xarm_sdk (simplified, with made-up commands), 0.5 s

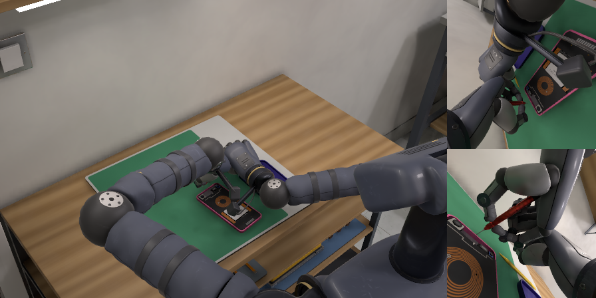R 681 36 835, 77 -5 -64, 62 31 73, 0, tips 35 65 102, 21 42 64, 5 40 64, -10 38 59, -22 38 55. L 617 122 834, 37 34 -87, -42 89 17, 0, tips 17 -36 107, 18 -57 108, 6 -45 63, -11 -43 56, -22 -42 51. Base. Camera -283 470 1796, 69 -31 -66, -39 -92 2
right.set_servo_cartesian([680.7, 36.5, 835.3, 131.3, 15.3, 99.6])
right.set_gripper_position(0)
right.move_thumb(34.8, 65.1, 101.9)
right.move_index(20.7, 41.7, 63.9)
right.move_middle(5.4, 40.0, 64.2)
right.move_ring(-9.9, 38.0, 59.0)
right.move_little(-22.1, 37.8, 54.8)
left.set_servo_cartesian([616.8, 122.4, 833.6, 168.7, 28.1, -159.8])
left.set_gripper_position(1)
left.move_thumb(16.8, -36.1, 106.7)
left.move_index(18.4, -57.1, 108.0)
left.move_middle(6.1, -45.2, 63.1)
left.move_ring(-10.5, -42.9, 56.3)
left.move_little(-22.0, -41.7, 51.4)
base.move(0.0, 0.0, 0.0)

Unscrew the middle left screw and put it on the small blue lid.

right.set_servo_cartesian([681.1, 36.5, 835.0, 131.3, 15.3, 99.6])
right.move_thumb(34.3, 65.5, 101.7)
right.move_index(20.6, 41.7, 64.5)
right.move_middle(5.4, 39.7, 64.3)
right.move_ring(-9.9, 38.0, 58.9)
right.move_little(-21.8, 37.4, 55.0)
left.set_servo_cartesian([613.4, 121.5, 829.7, 168.7, 26.3, -159.7])
left.set_gripper_position(0)
left.move_thumb(17.7, -39.0, 104.8)
left.move_index(18.7, -54.6, 106.9)
left.move_middle(6.0, -43.6, 68.7)
left.move_ring(-10.4, -41.1, 60.6)
left.move_little(-21.1, -40.6, 54.9)
